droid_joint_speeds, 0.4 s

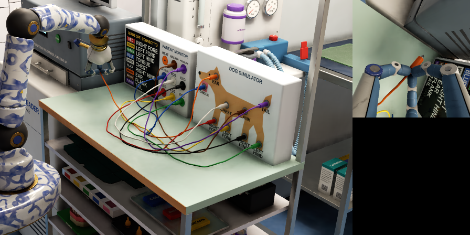R joints -6 6 11 101 27 50 1, 510 220 106, 29 46 -84, 95 -5 30, 3, tips 0 -10 133, 8 4 130, -7 6 134. Torso joints 369. Base. Camera -543 -1580 842, 57 72 -40, 80 -60 5

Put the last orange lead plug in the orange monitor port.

[0.03, -0.18, -0.11, -0.06, -0.23, -0.05, 0.69, 1.00, 0.000, 0.000, 0.000, 0.003, 0.001, 0.000, 0.000, 0.000, 0.000, 0.000, 0.000, 0.000, 0.000]
